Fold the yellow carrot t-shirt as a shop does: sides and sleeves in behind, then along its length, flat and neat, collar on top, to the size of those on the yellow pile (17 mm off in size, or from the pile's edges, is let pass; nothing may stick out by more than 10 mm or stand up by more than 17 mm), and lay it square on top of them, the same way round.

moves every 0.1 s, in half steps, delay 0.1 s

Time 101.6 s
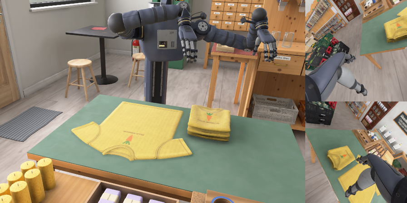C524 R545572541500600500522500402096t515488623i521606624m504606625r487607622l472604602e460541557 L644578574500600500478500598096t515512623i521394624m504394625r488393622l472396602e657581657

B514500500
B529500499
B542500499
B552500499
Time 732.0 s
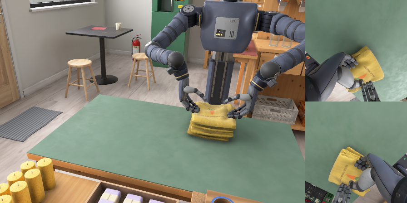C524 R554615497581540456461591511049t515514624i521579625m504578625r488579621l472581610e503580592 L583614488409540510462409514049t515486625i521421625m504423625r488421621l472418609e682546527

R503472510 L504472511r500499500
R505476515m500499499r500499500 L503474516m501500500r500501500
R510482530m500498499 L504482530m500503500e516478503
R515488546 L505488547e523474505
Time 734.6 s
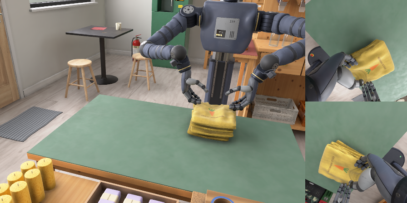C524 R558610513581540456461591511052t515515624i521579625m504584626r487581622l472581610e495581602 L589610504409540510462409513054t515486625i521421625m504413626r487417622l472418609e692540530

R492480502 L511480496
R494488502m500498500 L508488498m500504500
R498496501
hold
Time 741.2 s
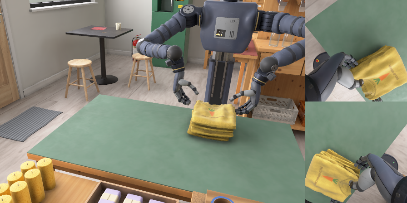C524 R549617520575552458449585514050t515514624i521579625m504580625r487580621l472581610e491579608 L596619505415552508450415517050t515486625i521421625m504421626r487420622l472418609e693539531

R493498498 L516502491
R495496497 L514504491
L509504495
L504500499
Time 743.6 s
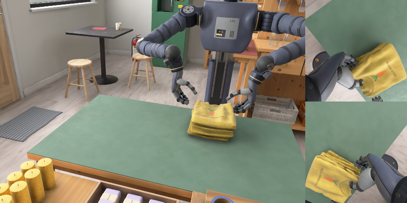C524 R547616520575552458449585514050t515514624i521579625m504580625r487580621l472581610e491578608 L592618506415552508450415518050t515486625i521421625m504421626r488420622l472418609e690539529

L492498502
L492498502
L492500502
L492500502
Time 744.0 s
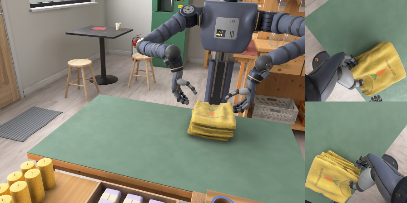C524 R547616519575552458449585514050t515514624i521579625m504580625r487580621l472581610e491579608 L591617506415552508450415517050t515486625i521421625m504421626r488420622l472418609e688538529

hold
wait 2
L502502499
L506504498m499499500
L511504496
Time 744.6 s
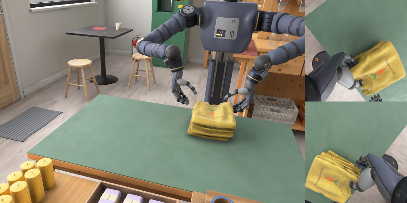C524 R547616519575552458449585514050t515514624i521579625m504580625r487580621l472581610e491579608 L590617506415552508450415518050t515486625i521421625m504421625r488420622l472418609e688539529

L514502498
L512502498m500498500
L511502496r499500500
L513500496
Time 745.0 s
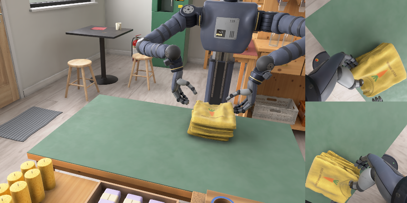C524 R547616519575552458449585514050t515514624i521579625m504580625r487580621l472581610e491579608 L593618506415552508450415518050t515486625i521421625m503421625r488420622l472418609e690539529

L515498495m501500500
L517498494
L519496494
L519494494
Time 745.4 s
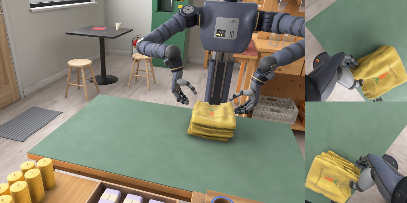C524 R547616519575552458449585514050t515514624i521579625m504580625r487580621l472581610e491579608 L595618505415552508450415517051t515486625i521421625m504420625r487420622l472418609e692539530

L517492494
L510490497
L504486499
L501482502
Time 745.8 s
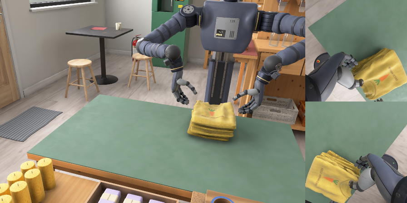C524 R547616519575552458449585514050t515514624i521579625m504580625r487580621l472581610e491579608 L599616503415552508450415518050t515486625i521421625m504420625r487420622l472418609e695539532

L501480502
L500486500
hold
hold
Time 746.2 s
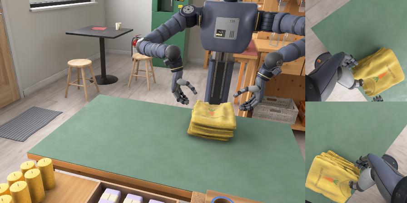C524 R547616520575552458449585514050t515514624i521579625m504580625r487580621l472581610e491579608 L599613504415552508450415517050t515486625i521421625m504420625r487420622l472418609e696537532

L497490497498502494500
L492482496497506490500e479476492
L486478496494506489500e476476491
L482480495494506489500e472480490
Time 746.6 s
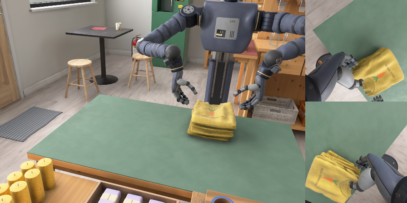C524 R547616519575552458449585514050t515514624i521579625m504580625r487580621l472581610e491579608 L599611503417555509448417520050t515486625i521421625m504420625r487420622l472418609e694535531

L480486496496506489500
L475490495496506489500
L465492495
L454494496
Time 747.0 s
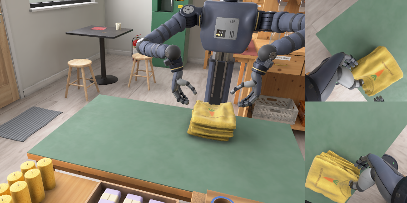C524 R547616519575552458449585514050t515514624i521579625m504580625r487580621l472581610e491579608 L595608502422562511442423525050t515486625i521421625m504420625r487420622l472418609e688531529

L445498499
L437498499
L442498498
L454500496
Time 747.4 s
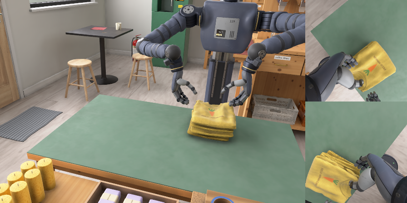C524 R547616519575552458449585514050t515514624i521579625m504580625r487580621l472581610e491579608 L583607501423562511441423525050t515486625i521421625m504420625r487420622l472418609e677532526

L471506495
L484514495e476502497
L492520496e485502499
L495522497e491510499
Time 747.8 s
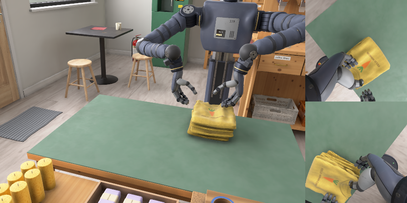C524 R547616519575552458449585514050t515514624i521579625m504580625r487580621l472581610e491579608 L576609500423563511441423525050t515486625i521421625m504420625r487420622l472418609e669533525

L499522498
L502518499
L506514498
L506514498
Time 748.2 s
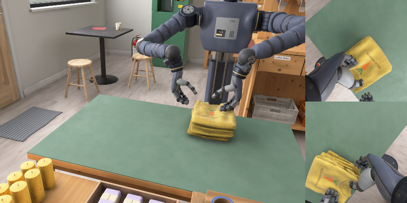C524 R547616519575552458449585514050t515514624i521579625m504580625r487580621l472581610e491579608 L575613500423562511441423525050t515486625i521421625m504420625r487420622l472418609e668535525

L508512498
L508510498
L506508498499500498500m499499500
L506506498r501499500
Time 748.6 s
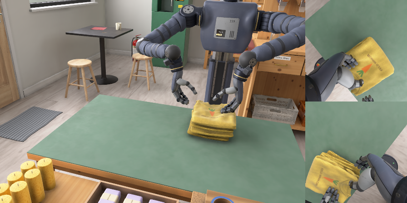C524 R546616520575552458449585514050t515514624i521579625m504580625r487580621l472581610e491579608 L576615499423562511441423525049t515486625i521421625m504422625r487421622l472418609e669537525

L504500499
L503492497m500496501
L502482493
L499474492m500496501
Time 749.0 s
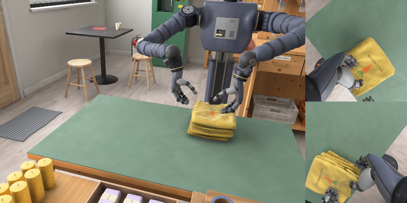C524 R546616520575552458449585514050t515514624i521579625m504580625r487580621l472581610e491579608 L577615499423563511441424525049t515486625i521421625m504422625r488421622l472418609e669536525

L498474492m500498500
L496478489m500501500
L492484482
L486488477
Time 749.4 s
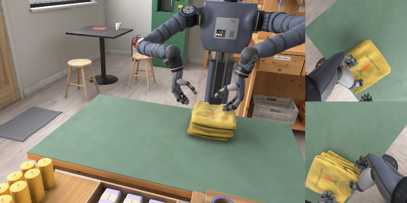C524 R547616520575552458449585514050t515514624i521579625m504580625r487580621l472581610e491579608 L577610497423563511441424525051t515486625i521421625m504419626r488420622l472418609e669534525

L482492470
L479492467
L479494469
L483498474
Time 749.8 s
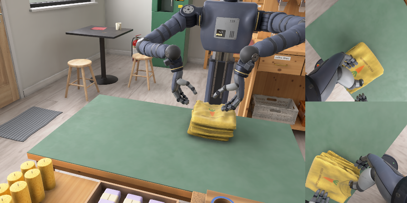C524 R547616519575552458449585514050t515514624i521579625m504580625r487580621l472581610e491579608 L573608491423563511441424525050t515486625i521421625m504420626r488420622l472418609e664536525

L489506480e479502500
L495512485
L499516490
L500518494
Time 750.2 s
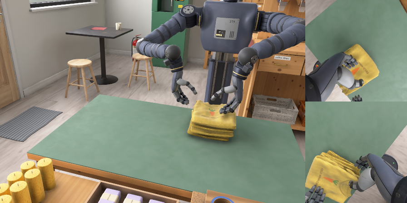C524 R547616519575552458449585514050t515514624i521579625m504580625r487580621l472581610e491579608 L571609486423563511441424525050t515486625i521421625m504420626r488420622l472418609e660537525

L501518496
L502516499
L504516499
L506514498
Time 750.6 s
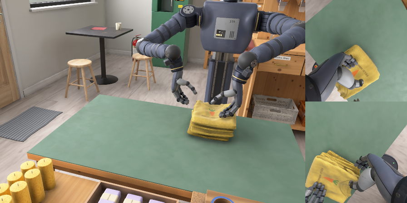C524 R547616519575552458449585514050t515514624i521579625m504580625r487580621l472581610e491579608 L571613485423563511441423525050t515486625i521421625m504421626r488420622l472418609e659539525

L508512498
L508512498
L508510498r499500500
Lm500498500
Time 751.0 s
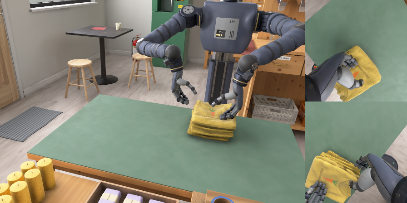C524 R546616520575552458449585514050t515514624i521579625m504580625r487580621l472581610e491579608 L572615485423563511441423525049t515486625i521421625m504422626r488420622l472418609e659541525

L506502500m500496500
L506496500
L506486500m500495500r500497500
L504480501m500495500
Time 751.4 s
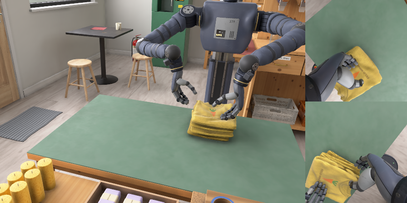C524 R546616520575552458449585514050t515514624i521579625m504580625r487580621l472581610e491579608 L573615484423563510441424525049t515486625i521421625m504423625r487422622l472418609e660541525

L503476501
L503476501m501500500r500501500
L510480505m500502500r500501500
L520484508
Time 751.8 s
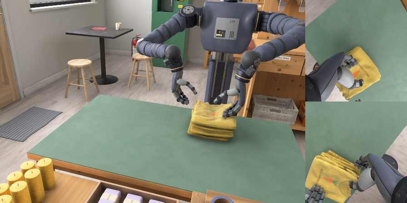C524 R547616519575552458449585514050t515514624i521579625m504580625r487580621l472581610e491579608 L573611485423563511441424525051t515486625i521421625m504418625r487419622l472418609e662538525

L531484511
L541484516
L549486520e552478506
L551490521
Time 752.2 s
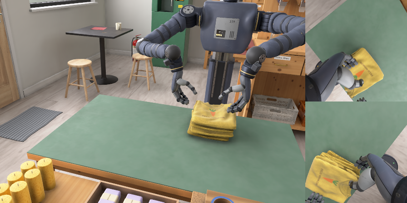C524 R547616519575552458449585514050t515514624i521579625m504580625r487580621l472581610e491579608 L580607487423563510441424525050t515486625i521421625m504420625r487420622l472418609e670535525

L532492513
hold
hold
hold
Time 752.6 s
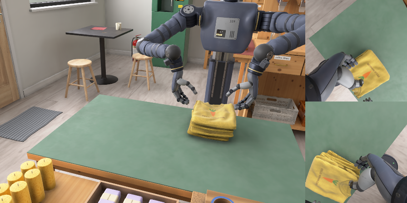C524 R547616520575552458449585514050t515514624i521579625m504580625r487580621l472581610e491579608 L587606490423563510441423526050t515486625i521421625m504420625r487420622l472418609e677533526

L519502500503500510500
L539506498507498517500
L546510498509496520500
L540512500509496520500
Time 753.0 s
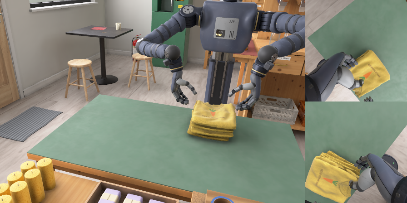C524 R546616520575552458449585514050t515514624i521579625m504580625r487580621l472581610e491579608 L590606490419558512445420523050t515486625i521421625m504420625r487420622l472418609e683535527

L530514503509498520500
L520516504506498519500
L517520507504498511500
L514524510
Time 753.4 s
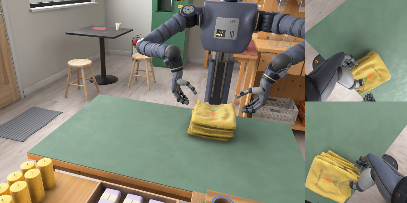C524 R547616519575552458449585514050t515514624i521579625m504580625r487580621l472581610e491579608 L596608490412546513456412517050t515486625i521421625m504420625r487420622l472418609e693541531

L511530513
L509536514e503508501
L508534512
L505528509
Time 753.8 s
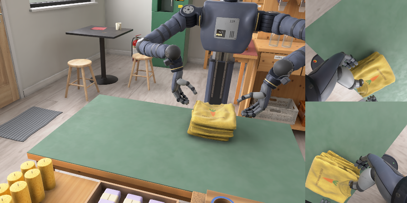C524 R547616519575552458449585514050t515514624i521579625m504580625r487580621l472581610e491579608 L599615493411543513459410516050t515486625i521421625m504420625r487420622l472418609e695544532

L502524508
L496520506
L491516505
L489514506
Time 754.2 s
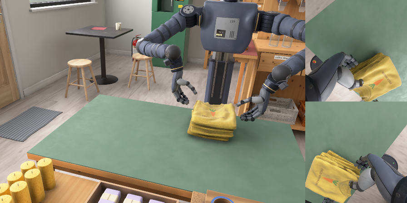C524 R547616519575552458449585514050t515514624i521579625m504580625r487580621l472581610e491579608 L600621494411543513459410516050t515486625i521421625m504420625r487420622l472418609e695546532

L489510506
L489508506
L489504506
L490500503
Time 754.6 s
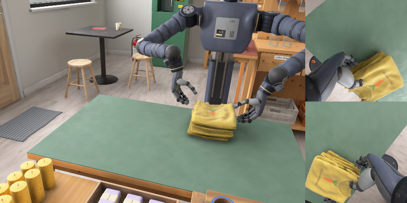C524 R547616519575552458449585514050t515514624i521579625m504580625r487580621l472581610e491579608 L597623496411543513459410516050t515486625i521421625m504420625r487420622l472418609e693548531

L490498503
L492500502
L492500502
L492500502
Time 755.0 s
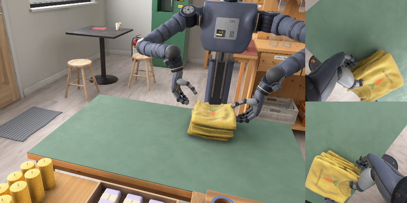C524 R547616519575552458449585514050t515514624i521579625m504580625r487580621l472581610e491579608 L595623496411543513459410516050t515486625i521421625m504420625r487420622l472418609e692548531

L492498502
L492498502
L492500502
L492500502
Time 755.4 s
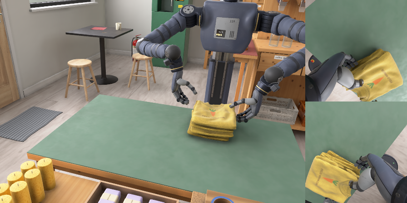C524 R547616519575552458449585514050t515514624i521579625m504580625r487580621l472581610e491579608 L593623497411543513459410516050t515486625i521421625m504420625r487420622l472418609e690548530

L492500502m500501500
L492500502
L494500502
L494500502
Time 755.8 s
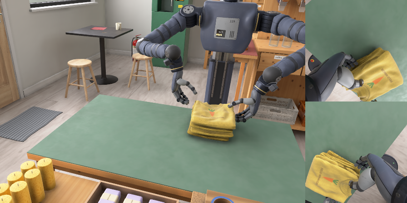C524 R547616519575552458449585514050t515514624i521579625m504580625r487580621l472581610e491579608 L592623497411543513459410516050t515486625i521421625m504420625r487420622l472418609e689548530

hold
hold
hold
L504498501
L508500499
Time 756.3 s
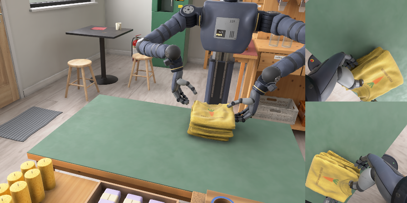C524 R547616519575552458449585514050t515514624i521579625m504580625r487580621l472581610e491579608 L591623497411543513459410516050t515486625i521421625m504420625r487420622l472418609e689548530

R498500501 L511500496
R497500499 L513500496
R495498497 L515500495
R495498497 L517500494
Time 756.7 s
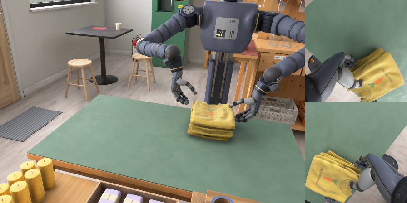C524 R546616519575552458449585514050t515514624i521579625m504580625r487580621l472581610e490579608 L593623497411543513459410516050t515486625i521421625m504421625r487420622l472418609e691548530

R492498496 L521500493e512498505
R492496496 L523498493e514496506
R492496496 L523494493e514496506
R490498495 L519490494e517494507
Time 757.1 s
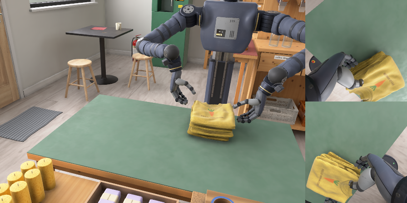C524 R545615519575552458449585514050t515514624i521579625m504580625r487580621l472581610e490578608 L598623495411543512459410516050t515486625i521421625m504421625r487420622l472418609e693548531

R490498495 L517484493e514494506
R490496495 L517482493e514492506
R491496497 L515482493e512492505
R492498496 L511486494e509492503
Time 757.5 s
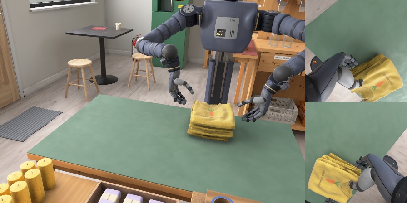C524 R543615518575552458449585514050t515514624i521579625m504580625r487580621l472581610e490577608 L601621494411543512459410516050t515486625i521421625m504421625r487420622l472418609e697546533

R495498497 L507492496e502496499
L502498499
hold
hold
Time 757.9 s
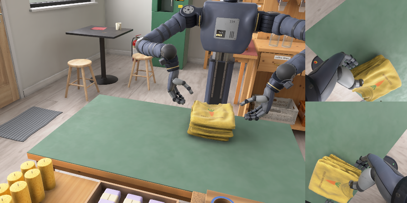C524 R542615517575552458449585514050t515514624i521579625m504580625r487580621l472581610e490577608 L603618493411543513459410516050t515486625i521421625m504421625r487420622l472418609e698545533

R502498506l500501500 L502498506
R502496512t500499500i500501500m500501500 L506494511t500501500i500499500m500499500r500499500l500499500
R502494520 L509490516
R504492526t500498500i500502500r500501500l500501500 L511486522t500502500i500499500m500498500l500499500
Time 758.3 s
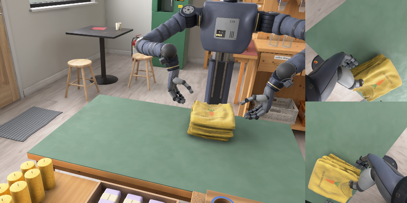C524 R542614518575552458449585514051t515514624i521580625m504580625r487580621l472582610e489577609 L604617494411543513459410516051t515486625i521420625m504420625r487420622l472417609e699545533

R504492532i500501500m500501500 L514484529r500499500
R505490534i500501500m500501500r500502500l501502500e485488524 L514484531i500499500r500499500l500499500
R504490532 L516484529r500499500
R505492528i500501500m500501500l500501500 L512486525t500501500i500499500m500499500r500499500l500499500
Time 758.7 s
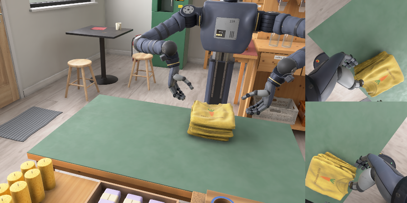C524 R543612525575552458449585514053t515513624i521581625m504581625r487582621l472584610e487576613 L607614500411543512459410516053t515487625i521419625m504419625r487419622l472416609e704542536

R505494522500500500500 L511490520
R502494514 L506492513
R500498506
hold
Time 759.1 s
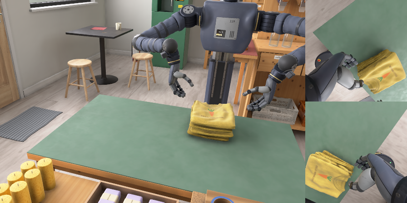C524 R543611529574552458449585514054t515513624i521582625m504582625r487582621l472585610e485575617 L609612504411543512459410516055t515488625i521419625m504418625r487418622l472415609e707541538

L500500500
hold
R501500502t500499500i500501500m500501500r500501500 L501500502t500501500i500499500r500499500
R499498503 L503498503
R497496503t500497500i500502500m500502500r500502500l500502500 L505496503t500502500i500498500m500498500r500498500l500498500
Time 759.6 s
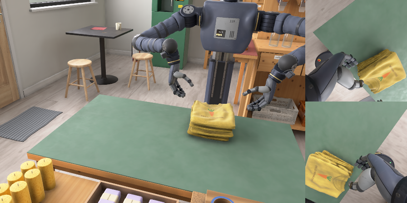C524 R543611530575552458449585514055t515512624i521582625m504582625r487583621l472585610e485575617 L609612504411543513459410516055t515488625i521418625m504418625r487417622l472415609e708541538

R496492506 L508492504i500498500r500498500
R495490510t500496500i500503500m500503500r500503500l500503500 L510488505t500504500i500496500m500496500r500496500l500496500
R492486513i500503500m500503500r500504500l501502500 L515484508
R489482518t500497500i500503500m500503500l501502499 L521482512t500504500i500496500m500496500r500496500l500497500
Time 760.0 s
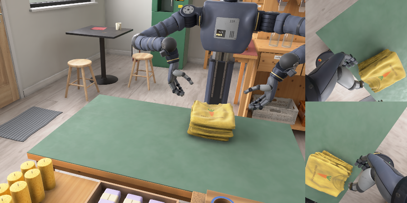C524 R542609531575552458449585514061t515509624i521585625m504585625r487585621l472588609e484574618 L611610505411543512459410516062t515491625i521415625m504415625r487414622l472411609e709540540

R486478521t500494500i500506500m500506500r500505500l500504498 L526476515t500505500i500495500m500495500r500495500l500497499
R483474525t500497500i500503500m500503500r500502500l500503499 L530472515l500497499
R481472527t500492500i500507500m500508500r500507500l499509497 L533470517t500507500i500493500m500493500r500493500l500493497
R481472527t500497500i500502500m500503500r500503500l499505498 L533470519t500505500i500496500m500496500r500496500l500496498
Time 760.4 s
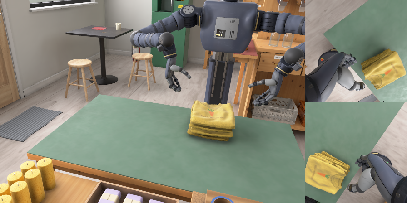C524 R539604536574552458449585514071t515504624i521590625m504590625r487590621l473590609e481571622 L617605508411543512459410516072t515496625i521410625m504410625r487409622l472408608e715539544

R481472525t500491500i500508500m500508500r500509500l499508497 L531470517t500508500i500493500m500492500r500493500l500493497
R483472525t500497500i500503500m500502500r500503500l500503499 L530472515t500505500m500495500l499494498
R484476522t500492500i500508500m500508500r500508500l500507497 L527474512t501506499i500496500m500493500r500493500l499493497
R487480519t500497500i500503500m501504500r500503500 L523478512t501504499i500496500l500496498
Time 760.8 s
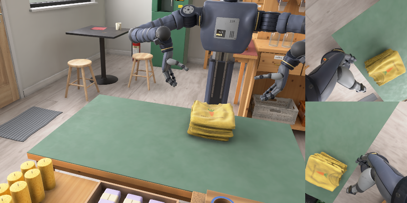C524 R535599541574552458449585514085t515496624i521597625m503597625r487597622l472596607e478567628 L623599511411543512459410516088t514505625i521402625m504402625r487402622l472402606e722537550

R490486514t500495500i500505500m501506500r500506500l500505497 L518484509t500504499i500496499m500496500r500496500l500496498
R493490511t501497499i500503499m500504500l500504498 L513488506t500503499i500497499m500497500r500497500
R494492506 L508492506t500502500
R497494503 L505494503
